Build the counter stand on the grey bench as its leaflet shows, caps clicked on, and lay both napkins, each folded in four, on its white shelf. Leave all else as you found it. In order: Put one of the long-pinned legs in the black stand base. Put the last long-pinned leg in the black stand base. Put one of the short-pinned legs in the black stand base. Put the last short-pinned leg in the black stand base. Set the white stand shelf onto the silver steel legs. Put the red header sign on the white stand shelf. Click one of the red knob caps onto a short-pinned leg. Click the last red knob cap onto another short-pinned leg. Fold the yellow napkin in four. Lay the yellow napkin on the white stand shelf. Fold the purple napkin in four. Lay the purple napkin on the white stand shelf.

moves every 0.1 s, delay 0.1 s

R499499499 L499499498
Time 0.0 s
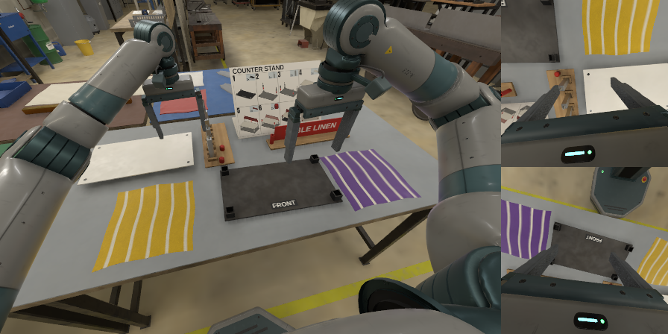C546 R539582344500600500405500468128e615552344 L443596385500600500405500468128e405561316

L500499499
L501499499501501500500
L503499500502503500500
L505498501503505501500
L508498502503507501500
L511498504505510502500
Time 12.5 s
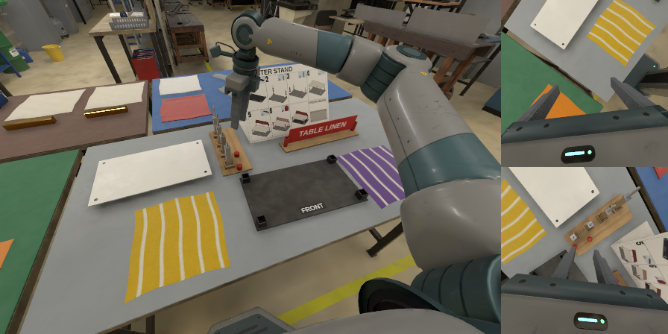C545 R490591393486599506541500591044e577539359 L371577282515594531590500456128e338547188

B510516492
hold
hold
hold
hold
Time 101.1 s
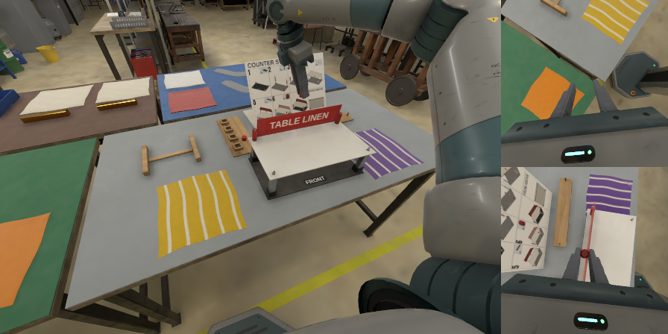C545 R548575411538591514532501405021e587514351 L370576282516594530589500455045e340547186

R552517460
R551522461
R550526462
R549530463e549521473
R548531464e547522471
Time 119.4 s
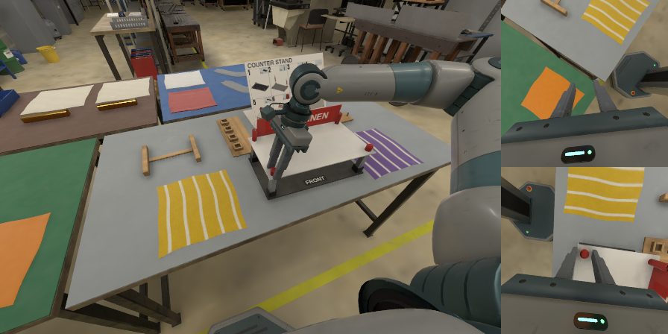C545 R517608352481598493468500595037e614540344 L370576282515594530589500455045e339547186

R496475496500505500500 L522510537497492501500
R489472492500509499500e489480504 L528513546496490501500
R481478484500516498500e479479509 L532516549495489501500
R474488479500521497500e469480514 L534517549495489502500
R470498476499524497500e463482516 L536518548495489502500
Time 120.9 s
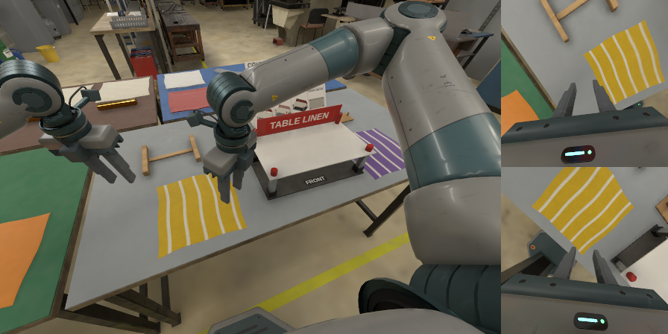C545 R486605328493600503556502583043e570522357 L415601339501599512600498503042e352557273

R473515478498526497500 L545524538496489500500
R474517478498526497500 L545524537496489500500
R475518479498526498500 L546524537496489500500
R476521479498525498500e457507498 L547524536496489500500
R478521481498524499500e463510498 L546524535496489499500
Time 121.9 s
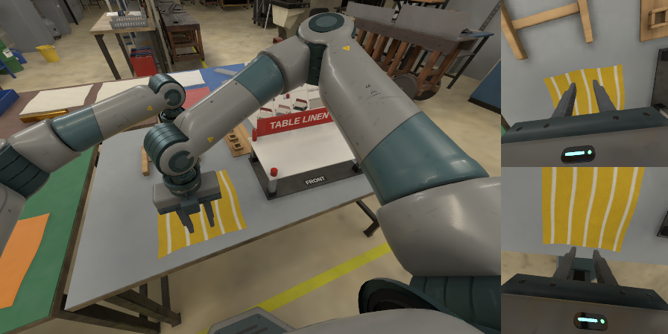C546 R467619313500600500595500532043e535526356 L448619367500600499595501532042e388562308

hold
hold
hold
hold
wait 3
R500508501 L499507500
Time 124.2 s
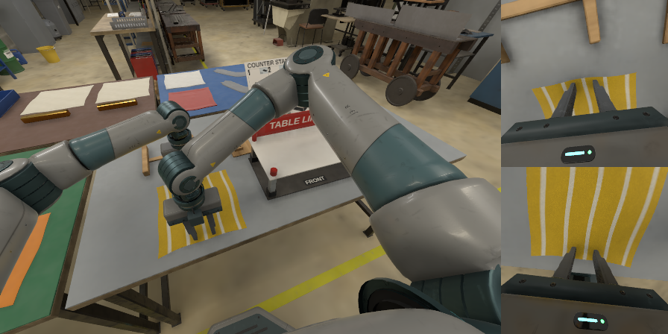C545 R465637316500600500594500534042e532539359 L446637369500600500594500534042e388572307

R501502499500500500490 L501503499500500500490
R501502499500500500490
R501502499500500500490 L501502498499500500490
R501502499500500500490 L500503498499500500490
R500502499500500500493 L500503498499500500492
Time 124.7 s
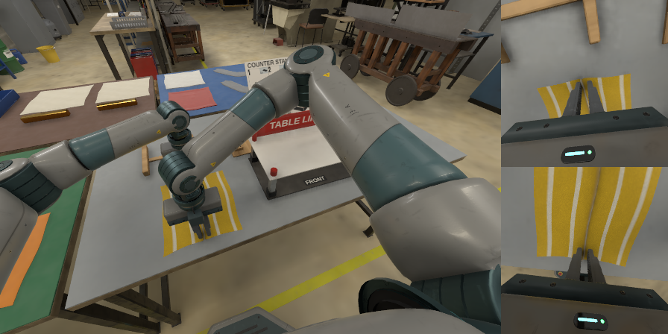C545 R466637316500600500594500534014e532539359 L447637369500600500594500534015e388572307

L500503498500500500493
L501502499500500500495
hold
L501503499
L501502499
R501501500500500500495
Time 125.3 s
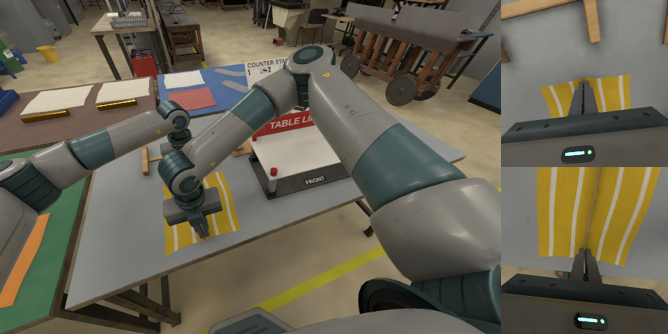C545 R465637316500600500594500534005e532539359 L446637369500600500594500534002e388572307

R501500500 L501500499
R501499500
hold
R501499499
hold
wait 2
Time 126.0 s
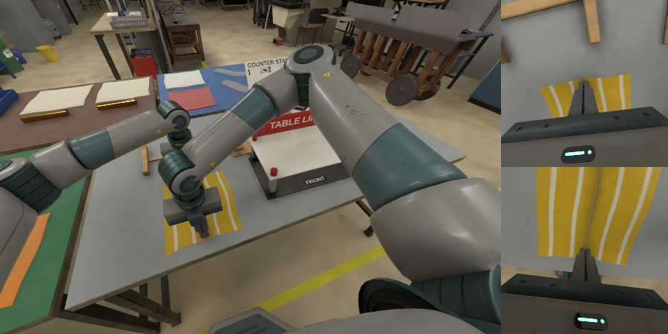C545 R466637316500600500594500534002e532539358 L447637369500600500594500534002e388572307

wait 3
R500500499
hold
hold
R500499499
R502494500 L503494499
R506484501 L507484501
R512470503 L513470503
R518458505 L518457505
R521450506e531465498 L521449506
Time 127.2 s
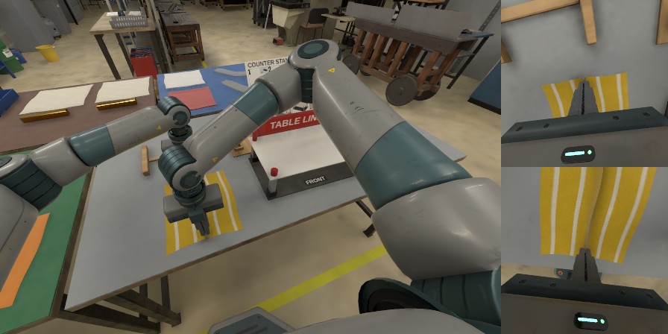C546 R468631317500600500594500534002e537533358 L449631369500600500594500534002e391567309

R523447506e534463496 L522445506
R522446506e533464494 L522445506
R521446506 L521446506e521459513
R512458503 L511458503e512462506
R496479497 L495478497e495476498
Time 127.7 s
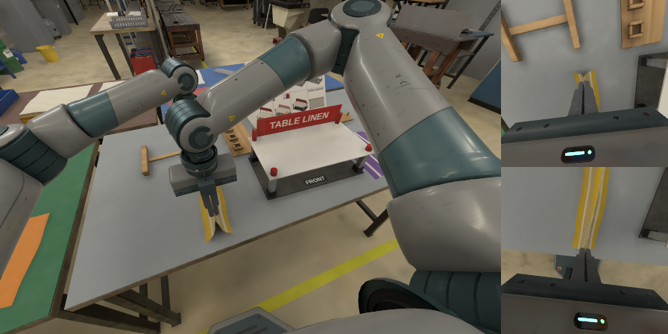C546 R476610320500600500594500534002e549519357 L457610372500600500594500534002e398556314

R480501492 L480501492
R470516489 L471516489
R468526488 L469526488
R470530488 L470530489
R471533489 L471533488
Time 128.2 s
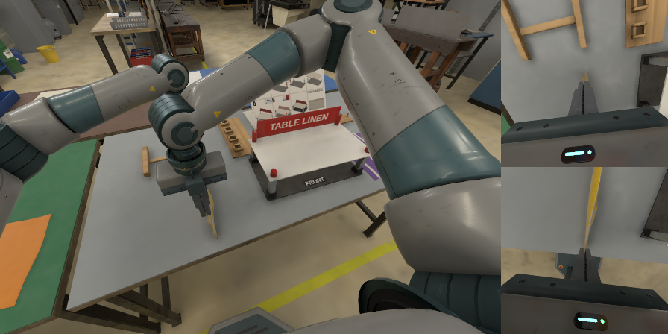C546 R468612317501600499594499534002e538522356 L450612369500600500594500534002e389555309

R471534488 L471534488
R470535488 L470535488
R470535488 L470535489
R470534489 L470534488
R470532488 L469531488
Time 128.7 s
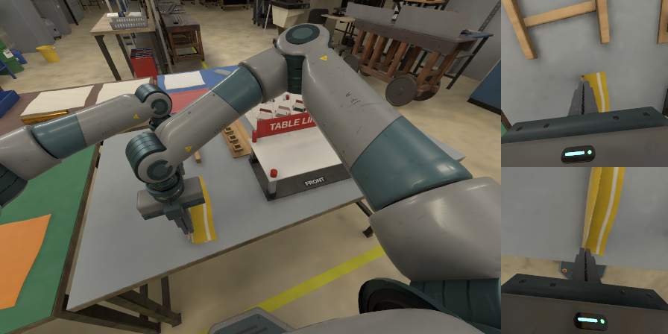C545 R456626312501600499594499534002e524531355 L438626365500600500594500534002e380563303

R470526488 L470525488
R471518488 L471517488
R478510491 L478510491
R488504495 L487504494
R496500498
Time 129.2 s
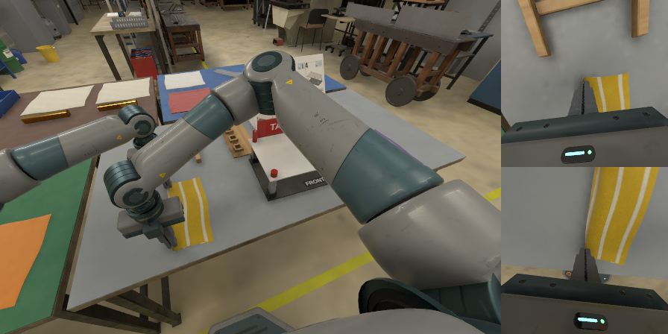C545 R444637308501600500594499534002e510540351 L425637360500600500594500534002e371568294

hold
hold
hold
R501499499500500500518 L501499499500500500518
hold
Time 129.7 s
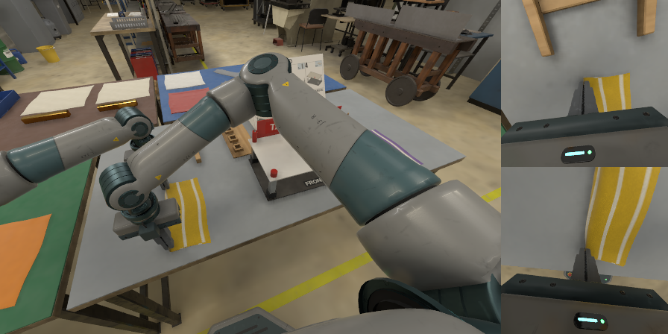C545 R442637307500600500594500534002e509541350 L423637360500600500594500534002e370569294

hold
hold
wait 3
R492501496 L492500497
R482503493 L482502493
R472502489 L472501489
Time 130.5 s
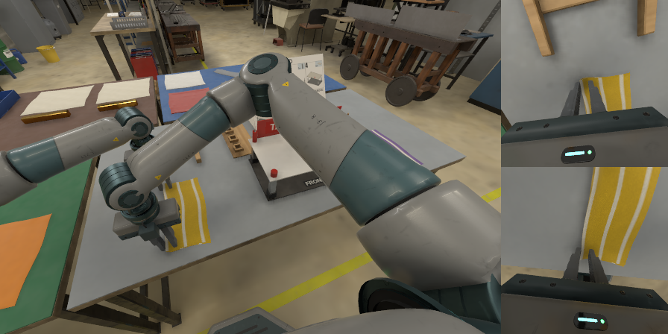C545 R441637307500600500594500534020e509541350 L423637360500600500594500534020e370569293

R469496488501500500522 L469496488
R477480491501499501500 L475480490501502500500
R491465497501497501500 L485466492501505500522
R511464507502491502500 L494464493502510500500
R527472514503485503500 L499472494503515501500
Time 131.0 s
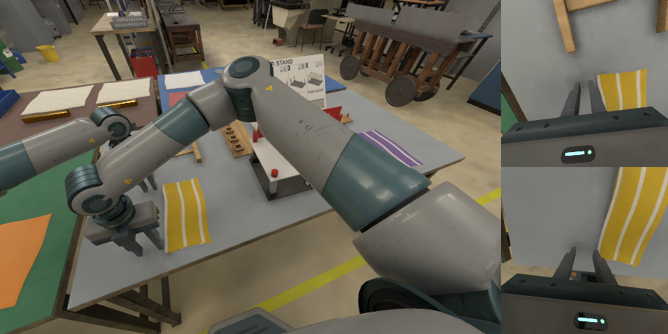C545 R432631304500600500593500536042e502537346 L412631356501600501595499531042e362564286

R537483520504480504500 L500482493504519501500
R539488522504478504500 L501488493505521500500
R540491521504478503500 L503491492505522499500
R539491521504478503500 L504492491505522499500
R535492520504479503500 L506493491506522499500
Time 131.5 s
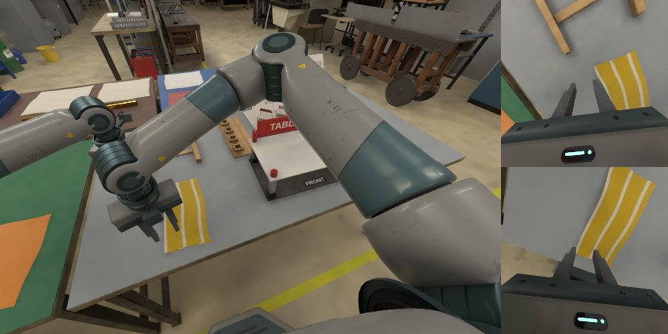C545 R445624312494600505580502560042e517532353 L411624353501600507600499505042e358562281

R530494520503479503500 L507494491506521499500
R524496519503479504500 L509496490505521498500
R518497519503478504500 L510497490505521498500
R514498518502478505500 L511498489504522498500
R510499518502478505500 L512498489505522498500
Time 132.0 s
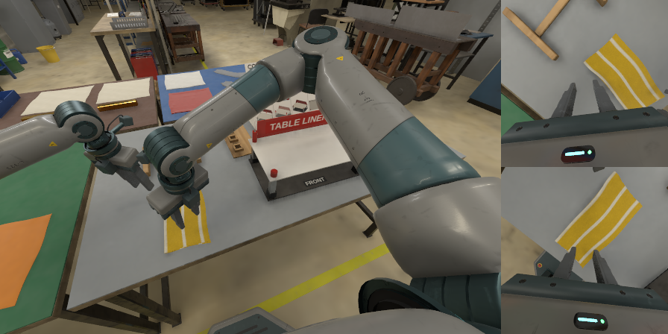C545 R457622322485599507553502585042e539531359 L414622349508599515595498468042e353563275

R507500517502479505500 L513498488504522497500
R504501517502479505500 L514499488505521497500
R502501516501478505500 L515500487504521497500
R500502516501478505500 L516501487504521497500
R499502516501478505500e521509501 L517501486504522496500
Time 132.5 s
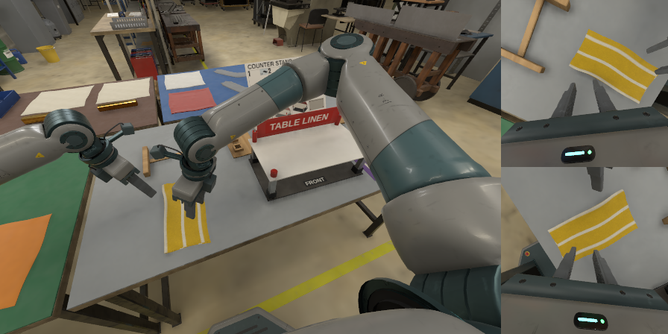C545 R459622329477597503525503597042e550535360 L419622344516597518581498441042e351564271

R497503515501479506500 L518502486504522496500
R496503515501479506500 L517503486504522496500e497507494
R494502514501478506500 L518502486504522496500
R493503515501478506500 L519503485504521496500
R493504514501479506500 L519503485504521496500
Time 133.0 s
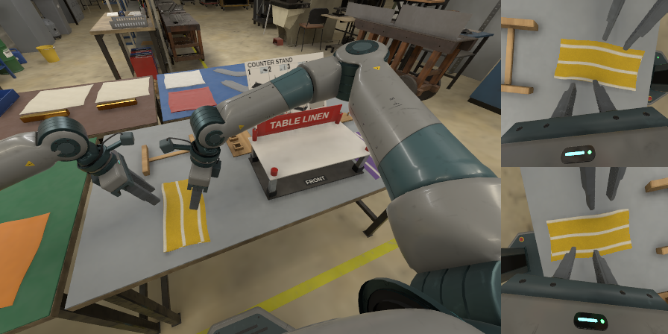C545 R457622336469595494488502599042e559539361 L427622338528595516554498416042e349566267

R494503512501482505500 L516503487503518497500
R495502509501486504500 L513502490502514497500
L509501493501508498500
hold
R501499499500499500500
